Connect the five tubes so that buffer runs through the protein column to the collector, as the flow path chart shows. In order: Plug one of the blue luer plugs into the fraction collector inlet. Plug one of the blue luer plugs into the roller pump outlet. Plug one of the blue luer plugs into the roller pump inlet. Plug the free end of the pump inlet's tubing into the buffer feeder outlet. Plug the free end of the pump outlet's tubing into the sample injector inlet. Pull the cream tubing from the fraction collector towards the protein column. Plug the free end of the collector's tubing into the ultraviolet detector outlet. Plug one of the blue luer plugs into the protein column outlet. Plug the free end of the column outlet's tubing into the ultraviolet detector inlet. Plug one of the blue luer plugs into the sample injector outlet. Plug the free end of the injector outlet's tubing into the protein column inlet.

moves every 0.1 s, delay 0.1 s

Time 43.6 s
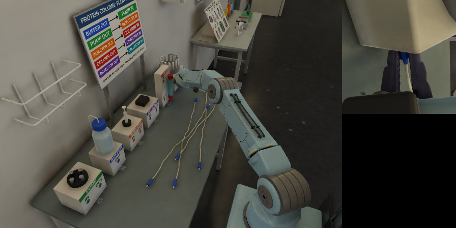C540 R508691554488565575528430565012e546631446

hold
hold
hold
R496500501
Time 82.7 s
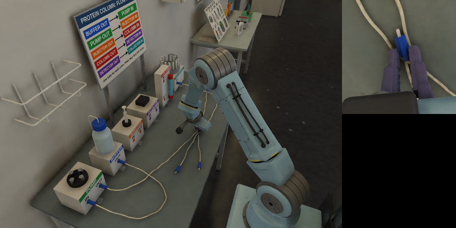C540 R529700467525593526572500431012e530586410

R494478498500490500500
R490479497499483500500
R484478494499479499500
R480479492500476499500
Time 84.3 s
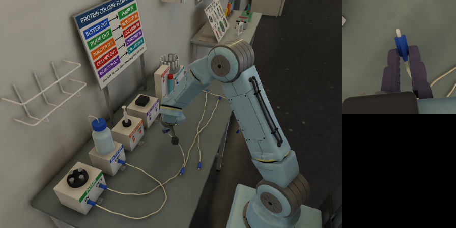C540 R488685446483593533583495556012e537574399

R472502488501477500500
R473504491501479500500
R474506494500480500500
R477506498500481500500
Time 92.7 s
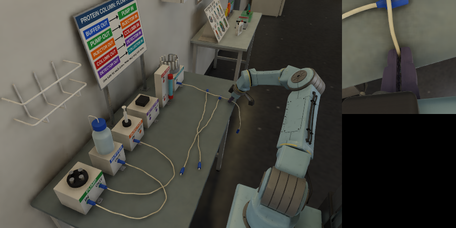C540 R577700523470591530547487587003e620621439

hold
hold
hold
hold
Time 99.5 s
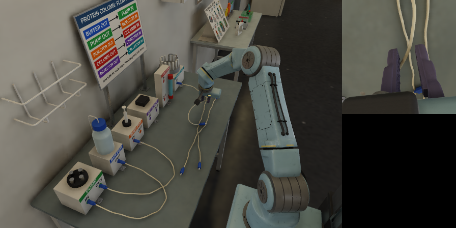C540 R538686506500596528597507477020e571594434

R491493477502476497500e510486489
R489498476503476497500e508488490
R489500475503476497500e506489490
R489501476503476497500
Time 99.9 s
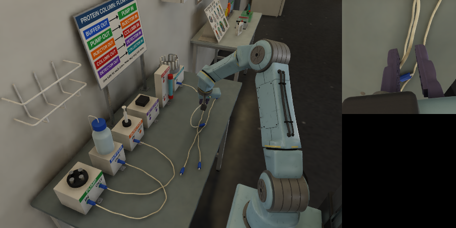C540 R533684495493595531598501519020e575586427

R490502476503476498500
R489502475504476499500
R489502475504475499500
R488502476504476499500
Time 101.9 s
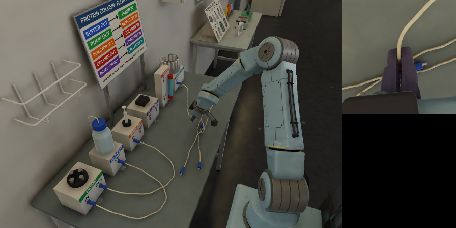C540 R522690474470591529552490585003e579583425

hold
hold
hold
hold
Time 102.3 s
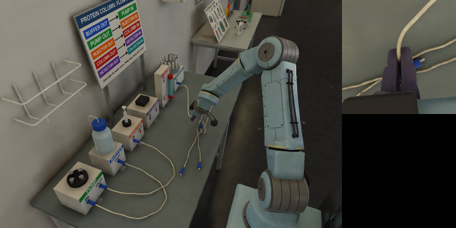C540 R522690474470591529552490585003e579583425

hold
R501496501499504500500
R501491503498508499500e500496496
R501485505497514498500e498493493
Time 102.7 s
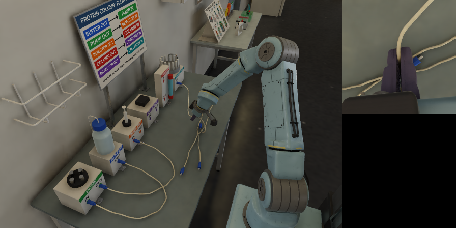C540 R522689474471591530555490583003e579583424

R502480506496520498500e495490489
R502475507496523498500e493489488
R503473507495525498500e492490488
R503472508494526499500
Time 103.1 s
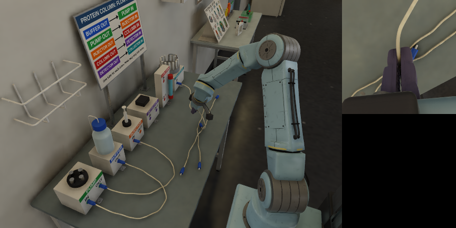C540 R523678478485594531581494559003e576578419

R503472508494526499500
R503472507494526500500
R502472507494526501500
R500473509494526501500
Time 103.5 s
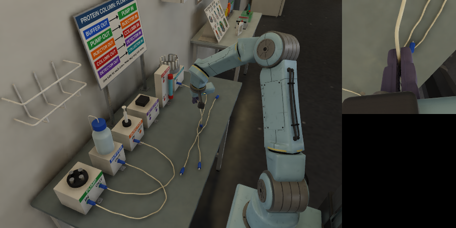C540 R524667480495596526596498527003e574576416

R497474510494526502500
R493478511496525505500
R488482511498524508500e496504505
R483489512499524510500
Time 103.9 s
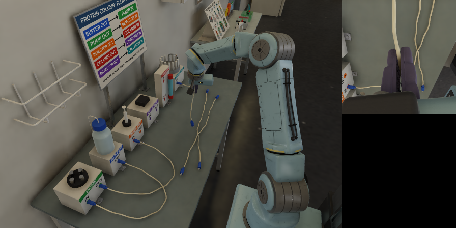C540 R521655485497598520598506483003e569576415

R481494513500524511500
R481498515501524512500
R486505517502523510500
R503523522502516503500
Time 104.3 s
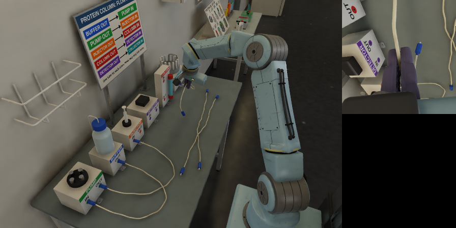C540 R514655492489597524583522449003e565579418

R521539526502510497500
R531547527502507494500
R531547524502505492500e497524523
R528545521501504492500
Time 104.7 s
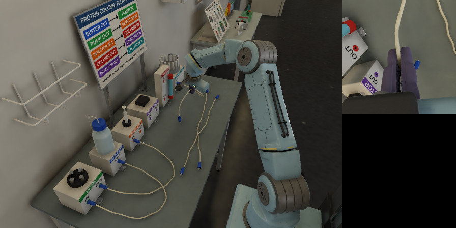C540 R524673503500596527578517440003e563588428

R526543519500503492500
R523541517500502492500
R520539515501501493500
R516532512501501494500
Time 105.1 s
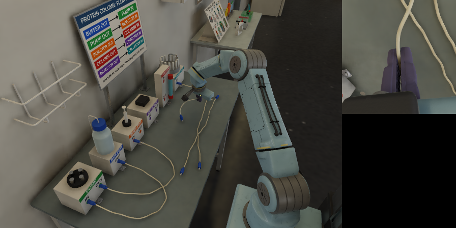C540 R535692511511596527577508437003e560600436

R512522509500501495500
R506512504
hold
hold
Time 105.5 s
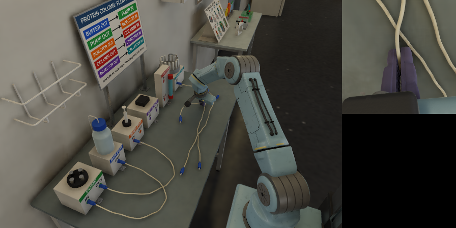C540 R538698513516595527577505436003e559604439

R500500500
hold
hold
R500500500500500500524
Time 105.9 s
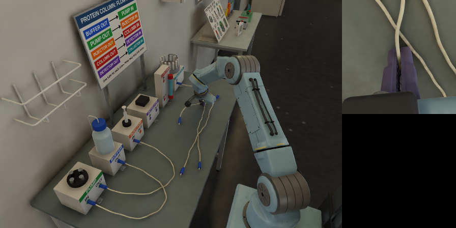C540 R538698513516595527577505436003e559604439

hold
hold
hold
R499498500
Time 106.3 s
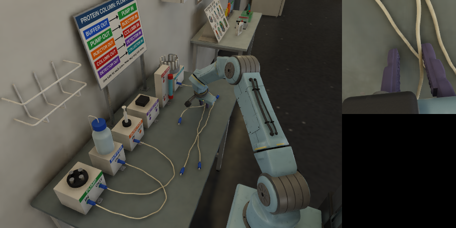C540 R538698513516595527577505436027e559604439

R497494500
R495487500
R496479498
R497475496e505486492
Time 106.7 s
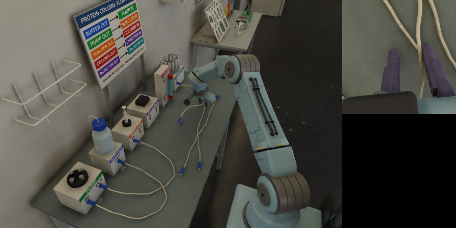C540 R537693513516595527577505436027e558601437

R498476496
R499480497
R499489498
hold
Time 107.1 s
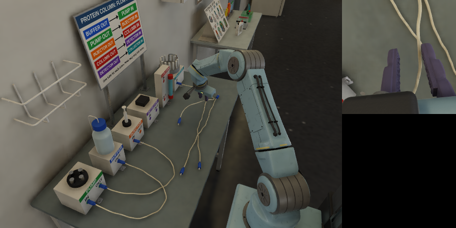C540 R536684511516595527577505436027e560597434

R500501500
hold
hold
hold
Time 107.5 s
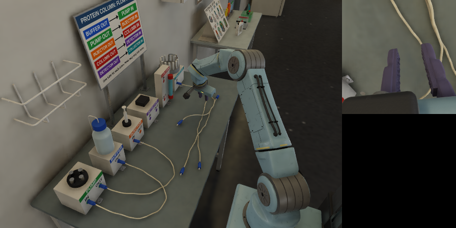C540 R536684511516595527577505436027e560597434

hold
hold
hold
hold
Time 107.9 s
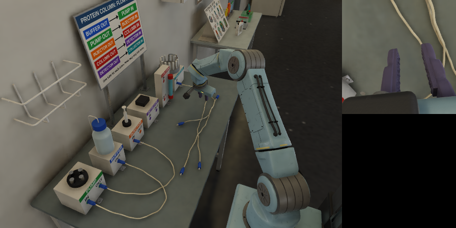C540 R536684511516595527577505436027e560597434

hold
hold
hold
hold
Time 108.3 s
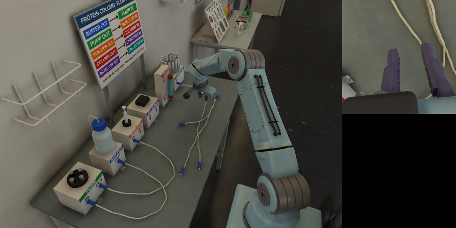C540 R536684511516595527577505436027e560597434

hold
hold
hold
hold
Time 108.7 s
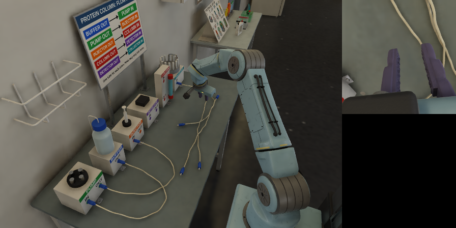C540 R536684511516595527577505436027e560597434

hold
hold
hold
hold
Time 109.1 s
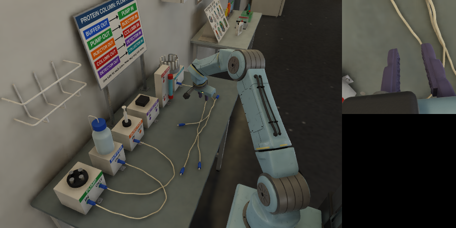C540 R536684511516595527577505436027e560597434

hold
hold
hold
hold
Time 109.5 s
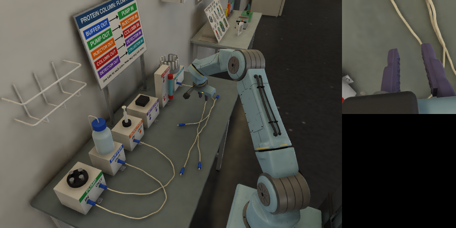C540 R536684511516595527577505436027e560597434

hold
hold
hold
hold
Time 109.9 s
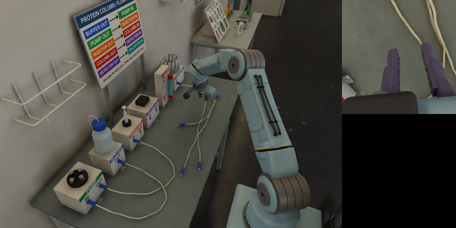C540 R536684511516595527577505436027e560597434

hold
hold
hold
hold
